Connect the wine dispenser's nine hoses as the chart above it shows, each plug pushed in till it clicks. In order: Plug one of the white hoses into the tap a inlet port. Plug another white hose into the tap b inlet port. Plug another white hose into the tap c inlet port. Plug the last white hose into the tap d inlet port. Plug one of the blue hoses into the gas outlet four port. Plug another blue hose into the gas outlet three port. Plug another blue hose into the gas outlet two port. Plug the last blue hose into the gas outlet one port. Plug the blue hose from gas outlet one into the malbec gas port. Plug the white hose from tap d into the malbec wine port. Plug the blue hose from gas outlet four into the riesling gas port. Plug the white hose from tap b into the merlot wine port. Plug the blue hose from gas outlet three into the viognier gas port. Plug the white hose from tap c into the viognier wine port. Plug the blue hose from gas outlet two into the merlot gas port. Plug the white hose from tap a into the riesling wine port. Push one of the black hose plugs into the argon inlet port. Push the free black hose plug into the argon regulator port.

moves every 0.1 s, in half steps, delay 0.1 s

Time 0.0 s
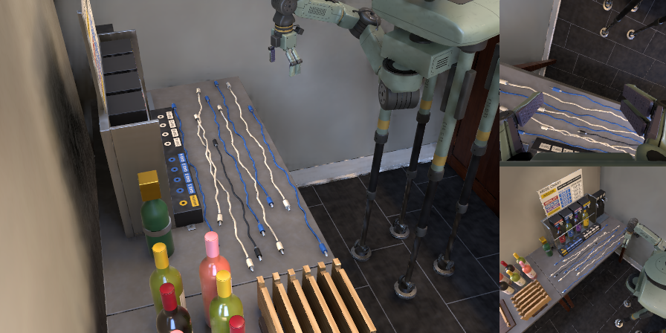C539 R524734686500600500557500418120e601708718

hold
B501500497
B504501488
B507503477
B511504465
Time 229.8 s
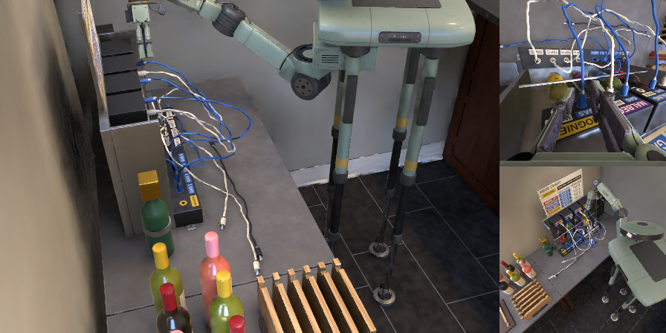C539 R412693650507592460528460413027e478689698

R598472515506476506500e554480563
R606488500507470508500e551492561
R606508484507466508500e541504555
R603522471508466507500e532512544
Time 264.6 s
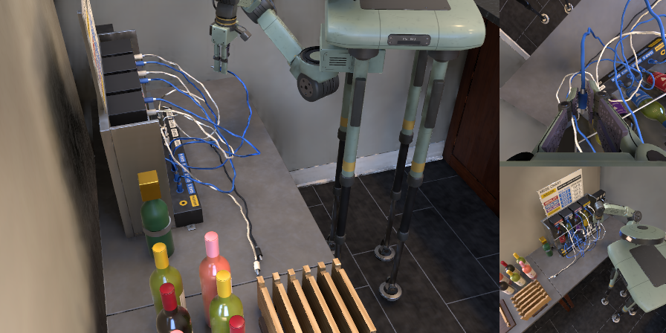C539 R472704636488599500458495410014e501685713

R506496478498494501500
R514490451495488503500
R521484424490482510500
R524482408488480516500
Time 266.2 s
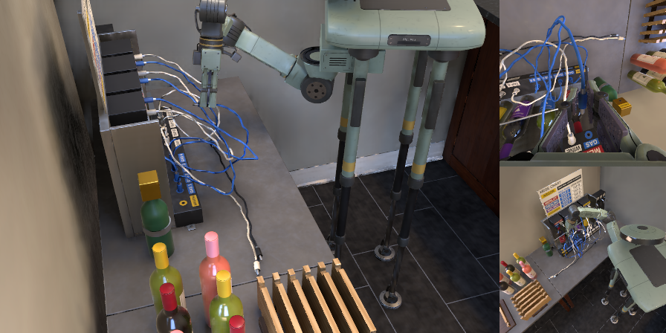C539 R462695568491595471516473405014e476685663

R401528471497482486500e482530448
R404524476498488492500e491516448
R424512483499494498500e498506455
R445506488e503500464
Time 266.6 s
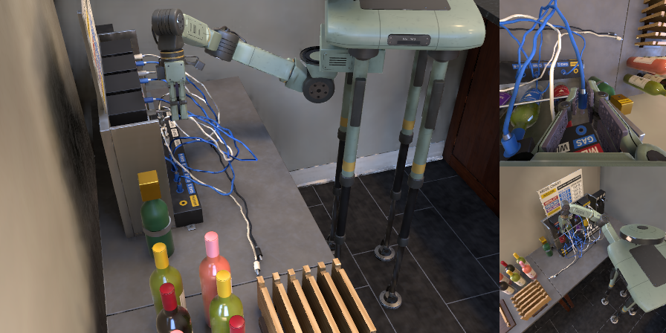C539 R442701562504595469525469408014e471692650

R468500495
R487500501
hold
hold
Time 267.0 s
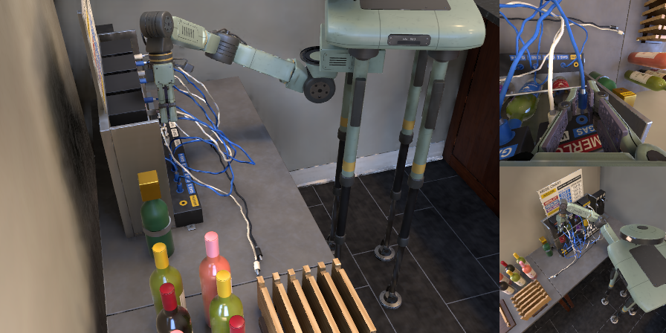C539 R437701561504595469526469408014e472692645

hold
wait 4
R493498499500498500500
R483498498
R478500494500498500500
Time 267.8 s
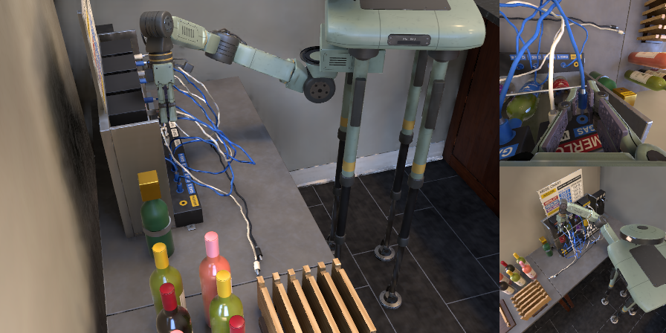C539 R436701561504595469526469408014e472692645

R476500495
R475500493
R473500492499502503500
R465500490498504508500
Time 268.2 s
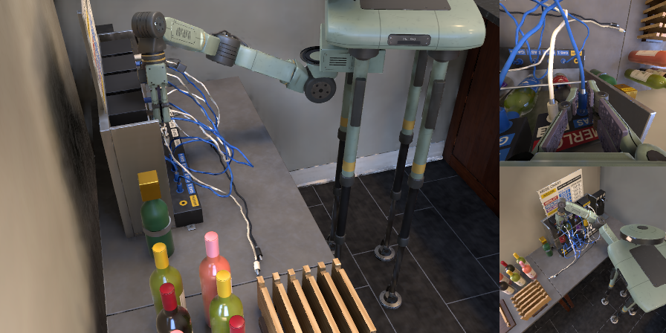C539 R432701560505595470527469409014e473691640

R460500490495504512500
R460502490
R468502493
R488502500496502505500
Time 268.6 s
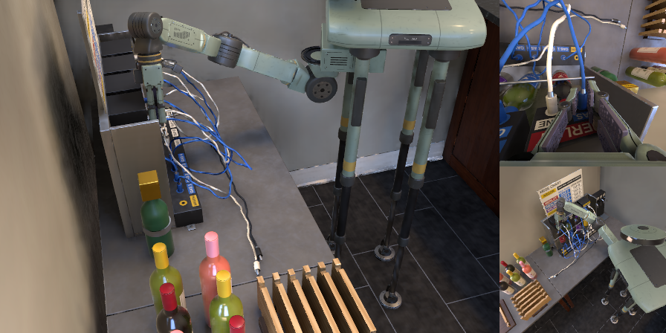C539 R429700559504595470527470409014e474691636

R505502504497502499500
R507502505499500498500
hold
hold
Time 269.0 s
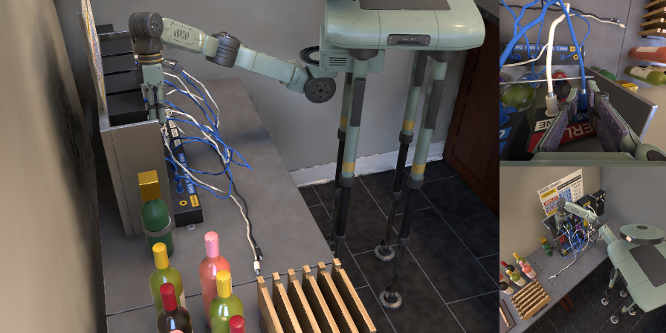C539 R429701559503595468527469409014e473692639

R501498502500500500500 B500500500
hold
hold
hold
R500500500
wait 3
R500500500500500500513
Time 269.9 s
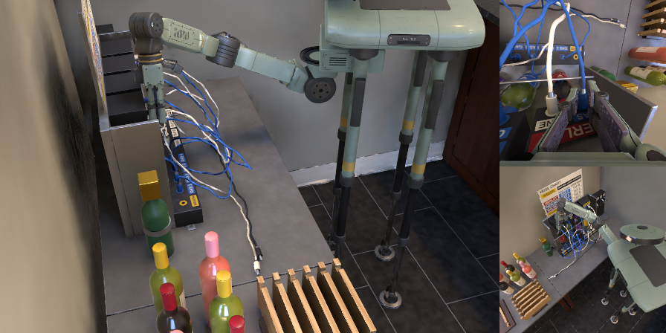C539 R429701559503595468528469409014e473692639

hold
hold
hold
hold
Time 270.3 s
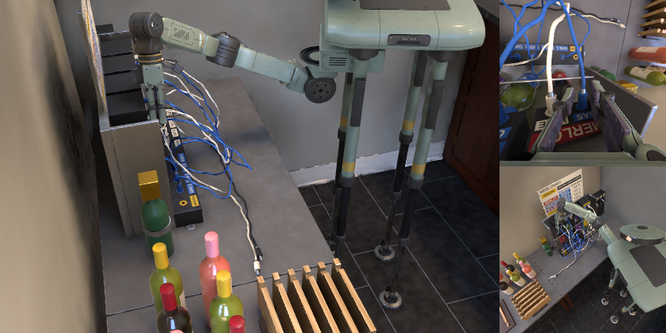C539 R429701559503595468528469409027e473692639

R506486506501500497500
R512466516
R533452522503498501500
R560450525502494503503
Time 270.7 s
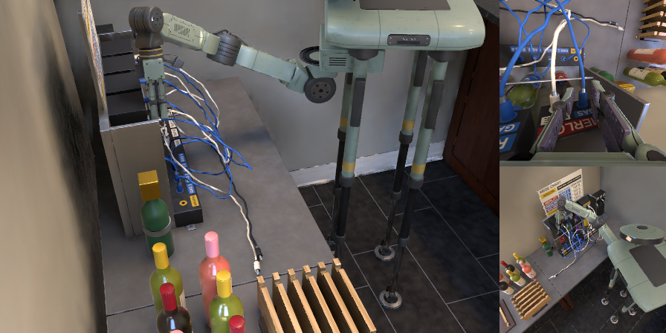C539 R432695562504595469528469409027e474689640

R577460518500486512500
R585474512498480522511e501488562
R581488497500478528500e504488551
R576496480501478530512e506488527
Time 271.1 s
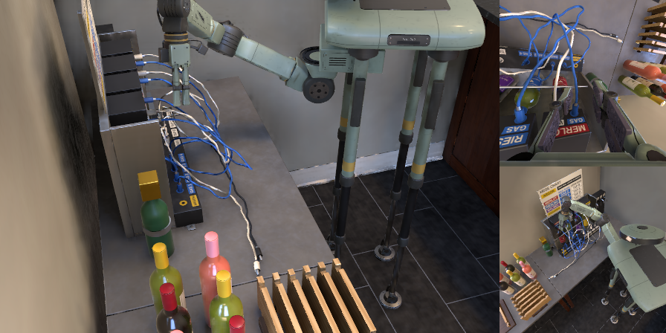C539 R447689564496595469540473413038e474687649

R575500458501476527500e508486498
R570504442503474521511e510486469
R569510427507472517500e514486444
R564514415510472513500e518488423
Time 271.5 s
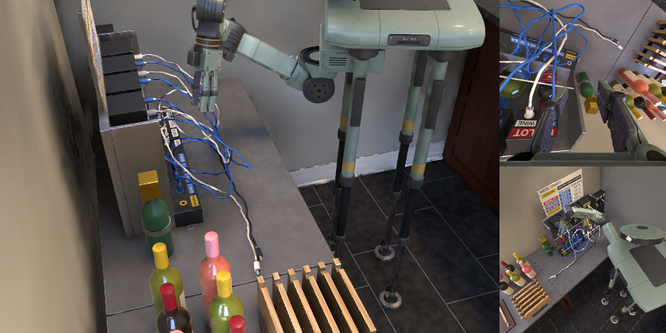C539 R463689555484593469560484421052e476684649

R562516410511474507500e522490414
R559516409511474507500
R557520410511472507500
R555526414509472508500
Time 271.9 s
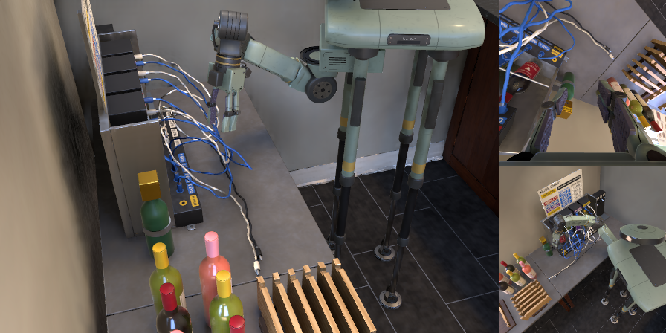C539 R476692536483595474575495434052e481681631

R555538414509472508500
R551546416509474508500
R542556423511474507500e534518430
R537570431510474506500
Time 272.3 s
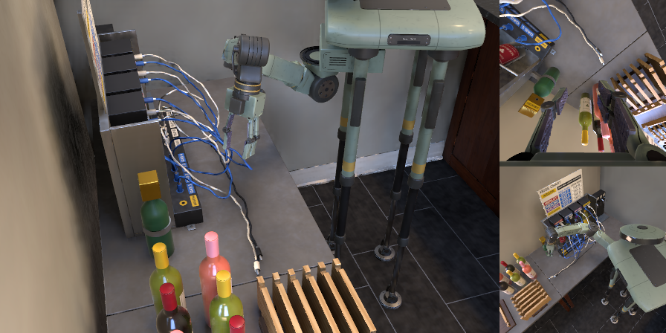C539 R487701517482596478587505450052e488684612

R531580441511474503500
R524592449511472499500
R516598459512472493500e503550461
R511602466513472490500e501552465
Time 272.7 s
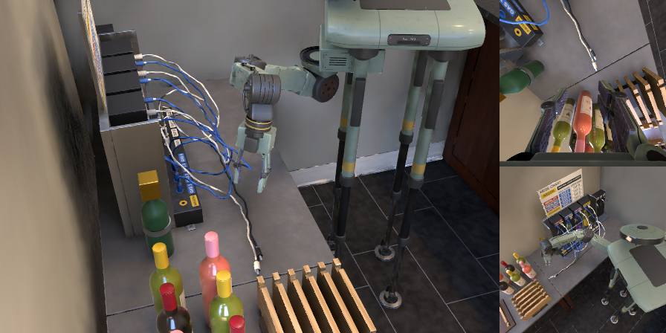C539 R493719505485598483595509469052e493692600

R509604472512472489500e498556469
R509606476511472487500e497560470
R507606480512470489500e501558474
R505606485509470492500e499556478
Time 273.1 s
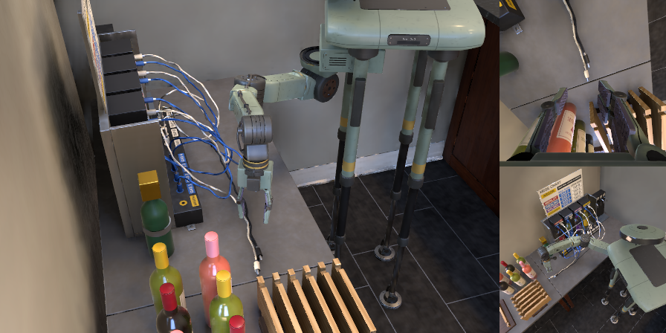C539 R495741499497600491600502490052e493703592

R503606489507476496500e493558488
R502602495503482498500e486554496
R501584497502488499500e488540502
R500564500
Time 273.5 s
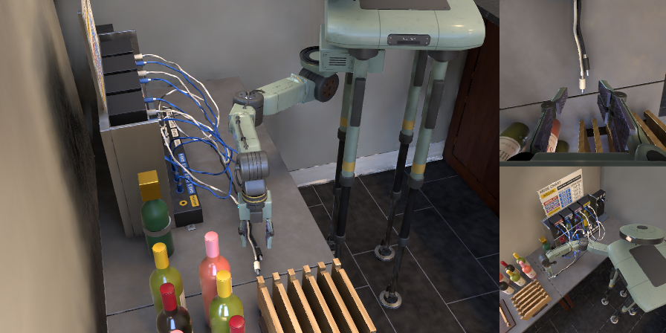C539 R496763497501600496600500507052e492715589

R500538500
hold
R500500500
hold
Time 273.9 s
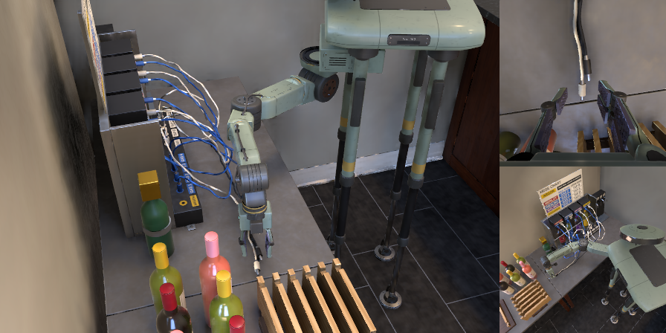C539 R496770497501600496600499508052e490720589

R500500500500500500468
R501506493
R501516481
R502534476
R502550478
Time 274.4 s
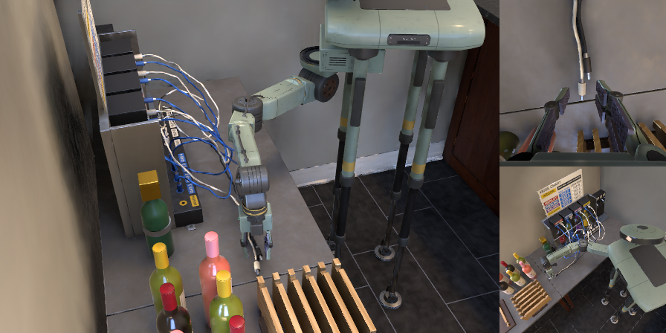C539 R496772495501600496600499508037e493722587

R500548491
R498532505
R498514517
R499506523498500501500
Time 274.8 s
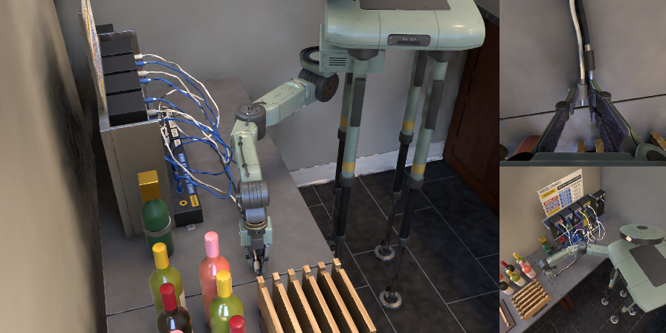C539 R496781494501600496600500508020e492726587

R497502520e478492522
Re492494509
hold
R500500500502500499480
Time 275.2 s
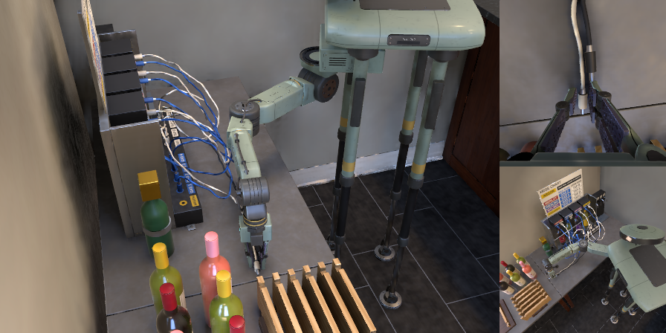C539 R496781497500600495600500508020e489725590

hold
hold
hold
hold
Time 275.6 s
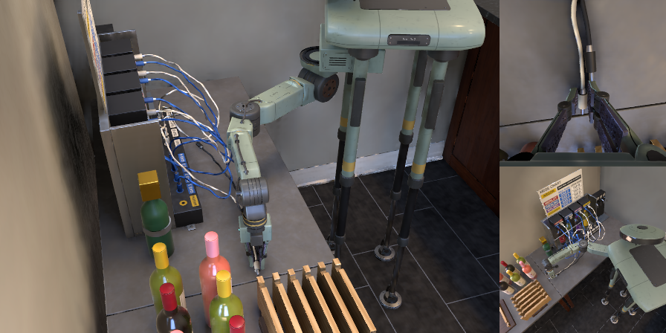C539 R496781497501600496600500508015e489726590

hold
hold
hold
hold
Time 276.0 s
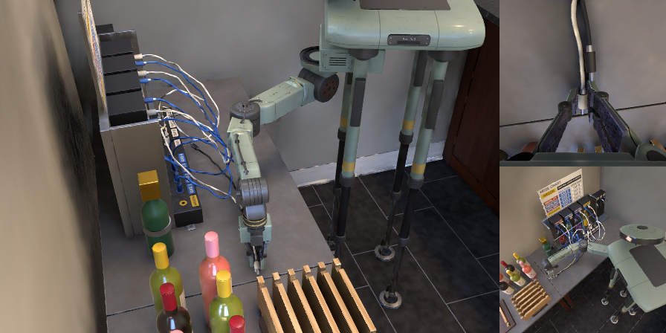C539 R496781497501600496600500508014e489726590

hold
hold
hold
hold
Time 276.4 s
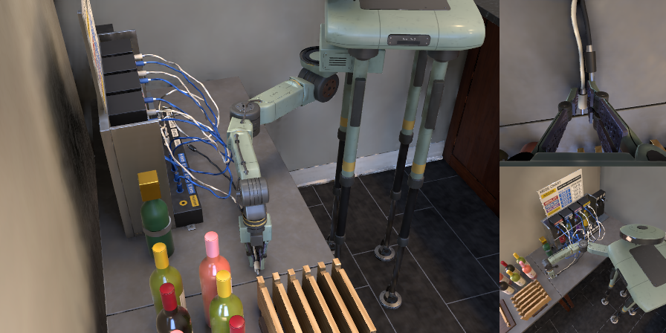C539 R496781497501600496600500508014e489726590

hold
hold
hold
hold
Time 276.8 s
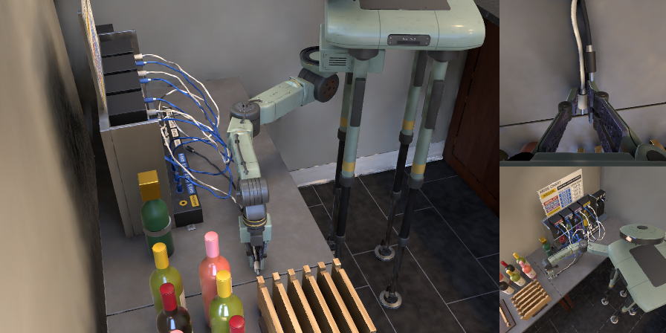C539 R496781497501600496600500508014e489726590

hold
hold
hold
hold
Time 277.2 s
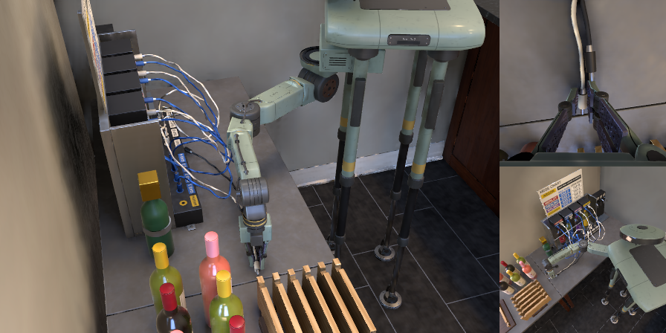C539 R496781497501600496600500508014e489726590

hold
R499476503
R498450505498502501500
R499422510497510499500
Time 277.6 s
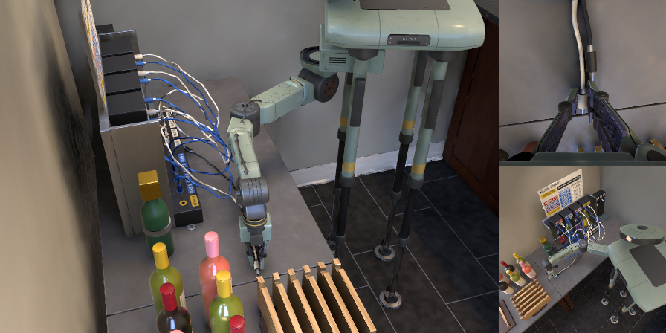C539 R496780497501600496600500508014e489725590

R498406513498518497500e497454511
R495394519498522497500e497440515
R494392522496522498500
R494396526496522500500
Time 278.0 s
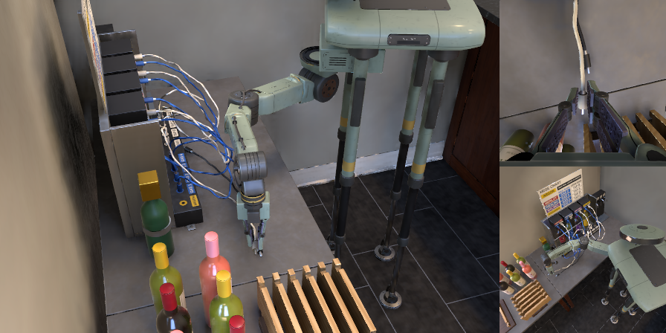C539 R495761500501600494600498497014e488715593

R493396532494522506500
R493400536493522511500e491440537
R490400540491522512500e491436544
R491404544491522512500e493440548
